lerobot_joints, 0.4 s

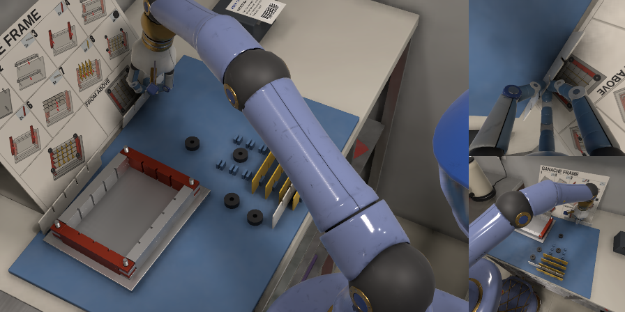R joints 28 66 -5 44 15 57 -37, 681 -319 854, 27 0 -96, 96 1 27, 1, tips 0 -11 147, 7 4 147, -6 4 147. Torso joints 504. Base. Camera 6 505 1912, 31 -55 -78, -88 -48 -2
{"j1.pos": 28.1, "j2.pos": 65.5, "j3.pos": -5.2, "j4.pos": 44.3, "j5.pos": 15.0, "j6.pos": 57.2, "j7.pos": -36.8, "grip.pos": 1, "thumb_x.pos": 0.0, "thumb_y.pos": -10.6, "thumb_z.pos": 146.6, "index_x.pos": 6.7, "index_y.pos": 3.7, "index_z.pos": 146.5, "middle_x.pos": -5.9, "middle_y.pos": 3.6, "middle_z.pos": 146.8, "t1.pos": 503.7, "forward.pos": 0.0, "left.pos": 0.0, "turn_left.pos": 0.0}

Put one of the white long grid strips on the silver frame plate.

{"j1.pos": 28.1, "j2.pos": 65.1, "j3.pos": -5.2, "j4.pos": 44.1, "j5.pos": 14.9, "j6.pos": 57.8, "j7.pos": -36.7, "grip.pos": 0, "thumb_x.pos": 0.0, "thumb_y.pos": 2.0, "thumb_z.pos": 140.8, "index_x.pos": -6.1, "index_y.pos": -3.4, "index_z.pos": 138.3, "middle_x.pos": 7.7, "middle_y.pos": -4.5, "middle_z.pos": 137.7, "t1.pos": 503.8, "forward.pos": 0.0, "left.pos": 0.0, "turn_left.pos": 0.0}
